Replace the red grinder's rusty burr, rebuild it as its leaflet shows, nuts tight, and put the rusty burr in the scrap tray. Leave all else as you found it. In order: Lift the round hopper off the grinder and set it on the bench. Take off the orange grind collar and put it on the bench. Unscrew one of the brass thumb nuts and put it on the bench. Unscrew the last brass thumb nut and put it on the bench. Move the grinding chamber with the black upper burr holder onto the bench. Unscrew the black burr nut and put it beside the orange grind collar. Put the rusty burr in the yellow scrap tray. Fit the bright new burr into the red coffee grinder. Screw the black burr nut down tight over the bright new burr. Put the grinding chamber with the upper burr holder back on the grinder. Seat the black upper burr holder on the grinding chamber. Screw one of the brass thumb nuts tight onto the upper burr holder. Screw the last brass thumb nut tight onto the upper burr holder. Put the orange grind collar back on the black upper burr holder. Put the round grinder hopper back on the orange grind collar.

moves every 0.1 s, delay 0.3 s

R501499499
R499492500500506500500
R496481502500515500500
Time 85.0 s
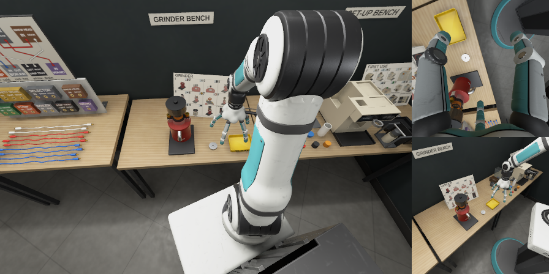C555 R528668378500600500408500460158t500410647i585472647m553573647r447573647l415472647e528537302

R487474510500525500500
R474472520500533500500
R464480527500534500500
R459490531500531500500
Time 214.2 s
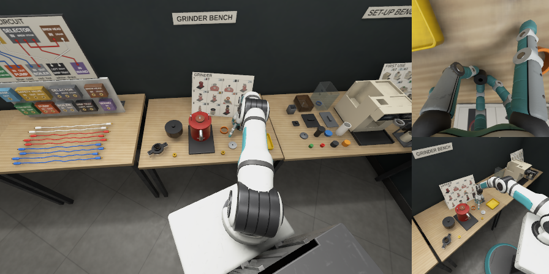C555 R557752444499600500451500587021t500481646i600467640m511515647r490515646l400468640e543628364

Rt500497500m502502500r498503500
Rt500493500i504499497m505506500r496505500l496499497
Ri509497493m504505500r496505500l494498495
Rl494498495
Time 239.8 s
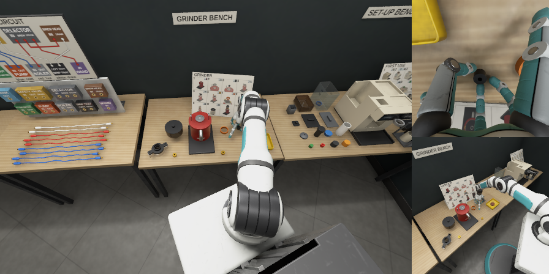C555 R557752444500600500444500583035t500475645i610464631m515521645r485520645l389464631e543627364

R500499499t500505500m497496500
Rt500505500m497495500r503496500
Rt500503498i499500501m498498498r502497498
Rt500507496i496501504m496495496r504495496l504501503
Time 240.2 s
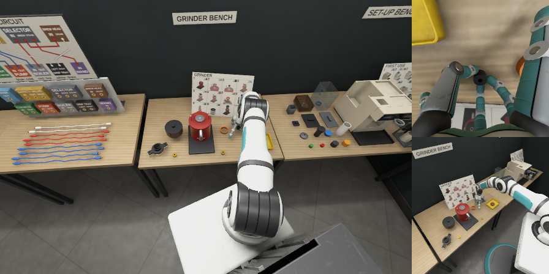C555 R557752444500600500444500583023t500481647i613463629m512516647r489516647l388464630e543628364

Rt500510493i494502505m494492494r506492494l506502505
Rt500510494i494502505l506502505
R500496499i494502505l506502505
R500485499i494502505m494493496l506502505
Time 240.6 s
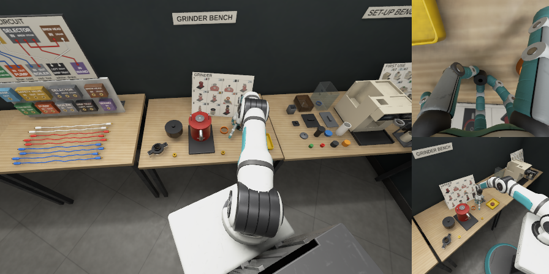C555 R557752444500600500444500583020t500482646i611464631m511515646r489515646l390464631e543628364

R499472499500498500500i494502505l506502504
R498457499500491500500i494502504l506502504
R495448498500483500500l506502504
R491443497500479500500l507502504
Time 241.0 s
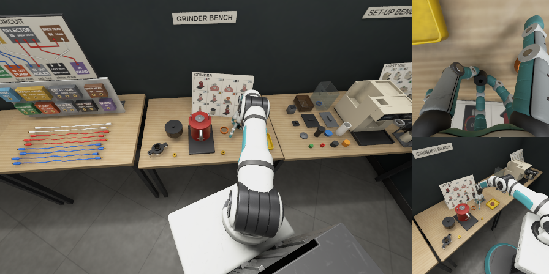C555 R557748444500600500443500582020t500483646i604466637m511515646r490515646l397467637e543626364

R487443496499477500500i496502502l507502504
R481445495499475500500i495502503
R474448494499474500500i495502503l505502502
R467453492499474500500i495501502
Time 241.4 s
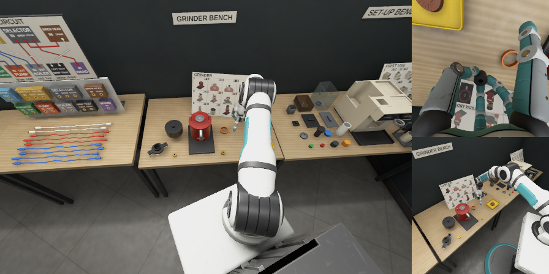C555 R554726444500600501424500565020t500483646i598468641m511515646r490515646l405469642e542606363

R461458491500475500500
R456464490500475500500i497501501m494493495
R452469490499475501500
R449476489499476501500
